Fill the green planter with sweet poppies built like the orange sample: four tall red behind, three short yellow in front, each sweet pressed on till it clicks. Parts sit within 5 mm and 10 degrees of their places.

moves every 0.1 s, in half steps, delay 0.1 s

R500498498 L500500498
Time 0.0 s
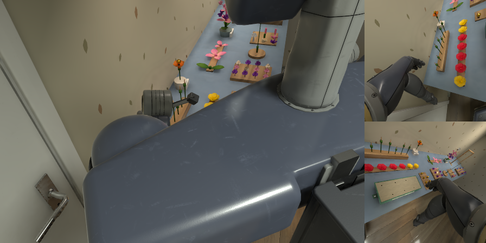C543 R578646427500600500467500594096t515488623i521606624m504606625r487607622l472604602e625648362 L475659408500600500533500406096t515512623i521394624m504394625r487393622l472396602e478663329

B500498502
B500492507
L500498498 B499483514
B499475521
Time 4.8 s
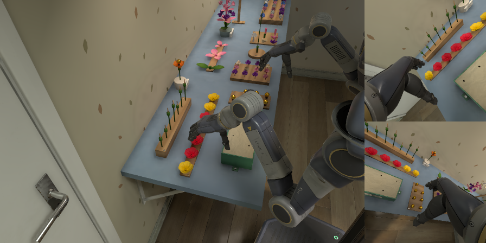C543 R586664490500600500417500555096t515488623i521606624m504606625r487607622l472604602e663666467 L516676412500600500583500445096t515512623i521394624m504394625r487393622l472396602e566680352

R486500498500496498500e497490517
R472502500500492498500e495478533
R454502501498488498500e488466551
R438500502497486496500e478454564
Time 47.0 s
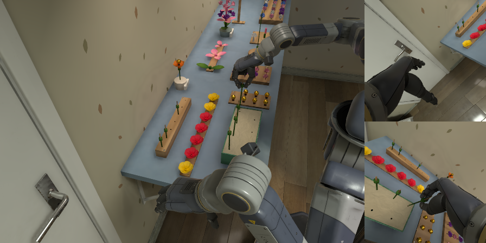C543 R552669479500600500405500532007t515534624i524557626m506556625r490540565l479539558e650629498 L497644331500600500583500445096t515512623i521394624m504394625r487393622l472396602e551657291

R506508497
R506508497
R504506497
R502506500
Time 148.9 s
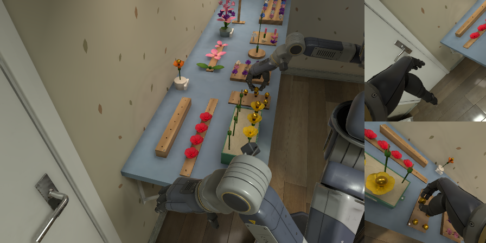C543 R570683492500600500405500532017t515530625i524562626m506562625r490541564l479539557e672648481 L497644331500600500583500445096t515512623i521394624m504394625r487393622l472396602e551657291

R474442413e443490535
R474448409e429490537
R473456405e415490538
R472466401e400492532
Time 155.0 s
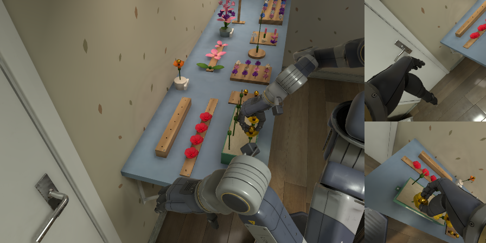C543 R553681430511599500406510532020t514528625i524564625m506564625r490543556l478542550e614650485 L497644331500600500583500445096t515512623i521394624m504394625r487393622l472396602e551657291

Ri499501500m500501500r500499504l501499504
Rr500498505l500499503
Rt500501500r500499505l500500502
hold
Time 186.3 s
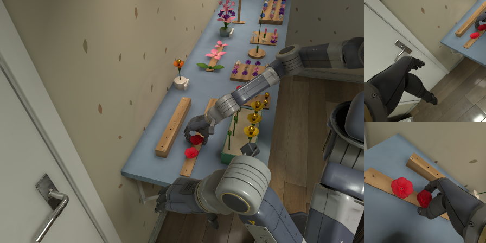C543 R504713447500600500408500540041t515519625i523575626m507575626r490540566l478539560e594644477 L497644331500600500583500445096t515512623i521394624m504394625r487393622l472396602e551657291

R502476500
R504464499
R508452499500502500500
R514432500e503472520
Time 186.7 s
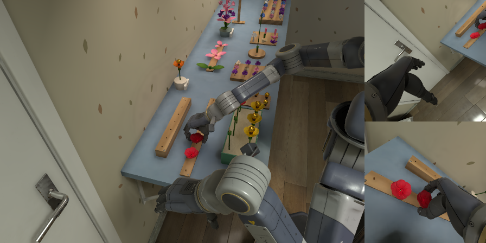C543 R504709447500600500408500540041t515518625i523575626m507575626r490540566l478539560e595642478 L497644331500600500583500445096t515512623i521394624m504394625r487393622l472396602e551657291

R524414498500502500500e506464525
R536406498500502500500e513462530
R548402495500504500500e517464530
R560404495e521466529
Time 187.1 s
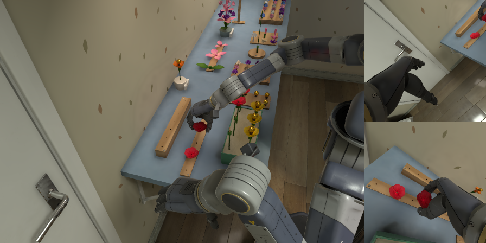C543 R508694446500600500409500542041t515518625i523575626m507575626r490540566l478539560e597636484 L497644331500600500583500445096t515512623i521394624m504394625r487393622l472396602e551657291

R568410493500504498500e523466529
R576420492e526472526
R582428491500502500500e530474526
R580446494500504500500e530482522
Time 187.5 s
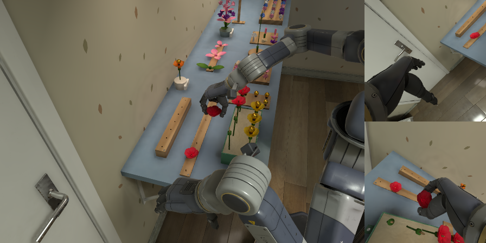C543 R523672445500600500410500544041t515518625i523575626m507575626r490540566l478539560e602629490 L497644331500600500583500445096t515512623i521394624m504394625r487393622l472396602e551657291

R572466493e527490516
R556486493
R538498496500502498500
R520502499
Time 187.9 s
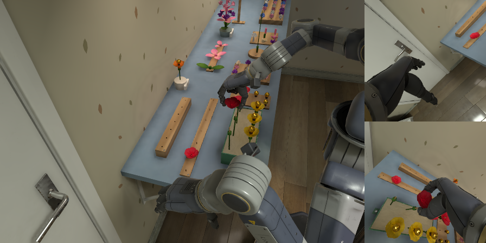C543 R538664443499600500411499546041t515518625i523575626m507575626r490540566l478539560e608626494 L497644331500600500583500445096t515512623i521394624m504394625r487393622l472396602e551657291

hold
hold
R502500500
hold
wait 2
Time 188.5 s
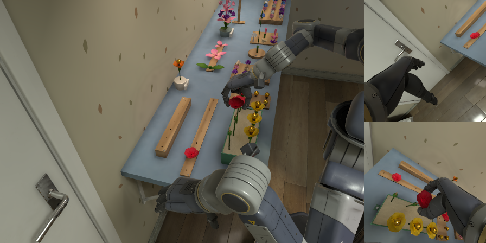C543 R541664443500600500412500547041t515518625i523575626m507575626r490540566l478539560e609627494 L497644331500600500583500445096t515512623i521394624m504394625r487393622l472396602e551657291

hold
R506508501
R508516501
R508520501
R508518501
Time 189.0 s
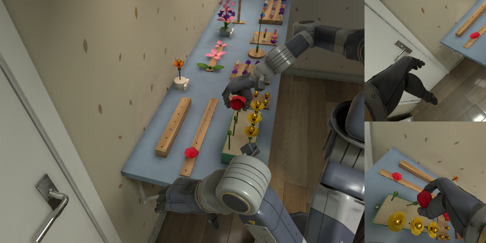C543 R541666443500600500412500547041t515518625i523575626m507575626r490540566l478539560e610628494 L497644331500600500583500445096t515512623i521394624m504394625r487393622l472396602e551657291

R506514501
R504508499
R502506500
R502508500
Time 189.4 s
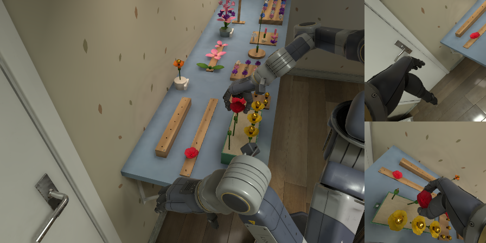C543 R542669443500600500412500547041t515518625i523575626m507575626r490540566l478539560e611630494 L497644331500600500583500445096t515512623i521394624m504394625r487393622l472396602e551657291

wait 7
R502500502
hold
hold
hold
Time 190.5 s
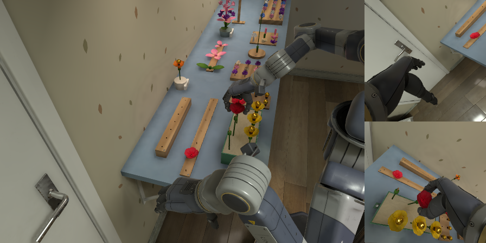C543 R542670444500600500412500547041t515518625i523575626m507575626r490540566l478539560e612630494 L497644331500600500583500445096t515512623i521394624m504394625r487393622l472396602e551657291

R502504500
R500512500
R500518500
R500518502t500497500i500503500m500504500e504502501
R502516502t500488500i500512500m500512500
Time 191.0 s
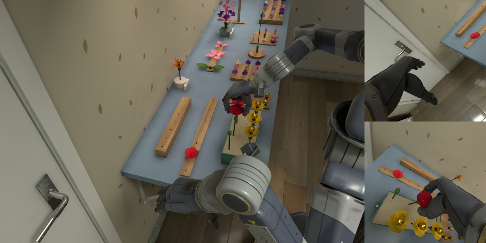C543 R542672444500600500412500547041t515518625i523575626m507575626r490540566l478539560e612632494 L497644331500600500583500445096t515512623i521394624m504394625r487393622l472396602e551657291

R502512502
hold
hold
hold
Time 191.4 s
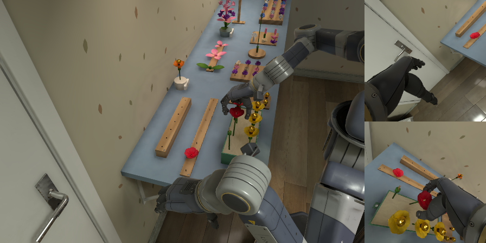C543 R541676444500600500412500547063t515508625i523586626m507586626r490540566l478539560e613632494 L497644331500600500583500445096t515512623i521394624m504394625r487393622l472396602e551657291

hold
hold
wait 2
R502480500
R500460500
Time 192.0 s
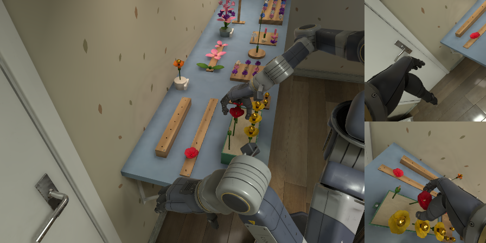C543 R541675444500600500412500547065t515506625i523587626m507587626r490540566l478539560e613632494 L497644331500600500583500445096t515512623i521394624m504394625r487393622l472396602e551657291

R493450497
R479452493e469474497
R451476483500498500500e451480485
R425506475500496500500e439494471
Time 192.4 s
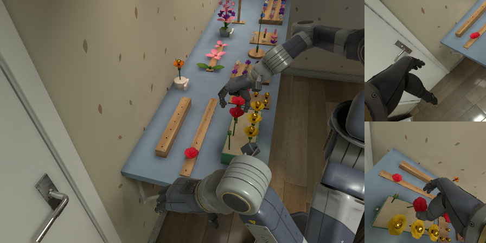C543 R537665443500600500411500547065t515506625i523587626m507587626r490540566l478539560e608628494 L497644331500600500583500445096t515512623i521394624m504394625r487393622l472396602e551657291

R414532471e438506463
R413550471500498502500e441514457
R417562472500496502500e449520455
R423572476e454522454
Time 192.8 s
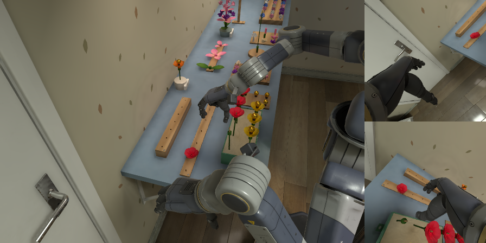C543 R518674436501600500410501544065t515506625i523587626m507587626r490540566l478539560e595628486 L497644331500600500583500445096t515512623i521394624m504394625r487393622l472396602e551657291

R430580479500498502500
R436586480500496502500
R451590483
R466588489498498502500e484532462
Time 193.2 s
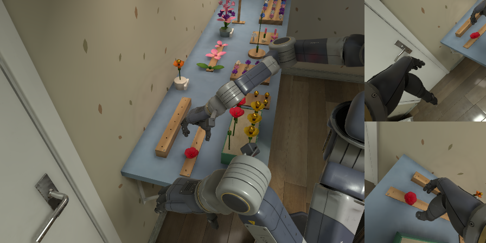C543 R504689432501600500409501542065t515506625i523587626m507587626r490540566l478539560e586634475 L497644331500600500583500445096t515512623i521394624m504394625r487393622l472396602e551657291

R481570495498498502500
R494548499500498502500
R502524500500498502500
R504508499
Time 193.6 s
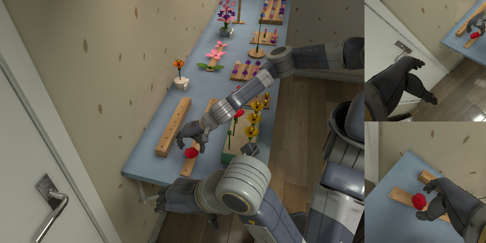C543 R498705430501600500409501541065t515506625i523587626m507587626r490540566l478539560e583639469 L497644331500600500583500445096t515512623i521394624m504394625r487393622l472396602e551657291

hold
hold
hold
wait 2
R502516502
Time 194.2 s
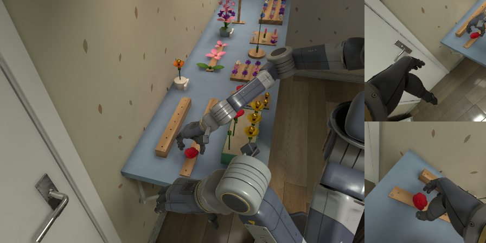C543 R499706430500600500409500540065t515506625i523587626m507587626r490540566l478539560e584640469 L497644331500600500583500445096t515512623i521394624m504394625r487393622l472396602e551657291

R502534500t500504500i500497500m500496500
R502536500t500512500i500489500m500488500
R502528502
R502514500t500504500i500499500m500498500
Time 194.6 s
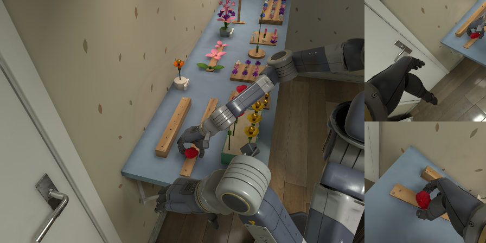C543 R498712430500600500409500541051t515513625i523580626m507580626r490540566l478539560e584643467 L497644331500600500583500445096t515512623i521394624m504394625r487393622l472396602e551657291

R504504499t501516497i500493499m499492498r500500498l501500498
Rt500500499i500498500m500498500r500500499l501500500
Rt501512498i500490499m500491498r500500498l500500499
Rt499495501i500501500m500502501r500500501l500500501
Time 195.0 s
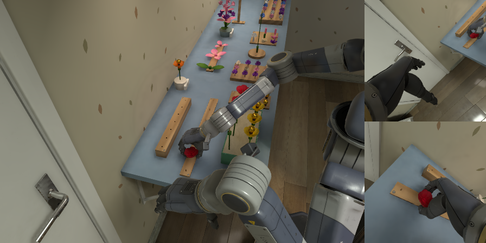C543 R499714430500600500409500540036t515523623i523575625m506573625r490540565l479539559e584644466 L497644331500600500583500445096t515512623i521394624m504394625r487393622l472396602e551657291

Ri500501500
hold
hold
hold
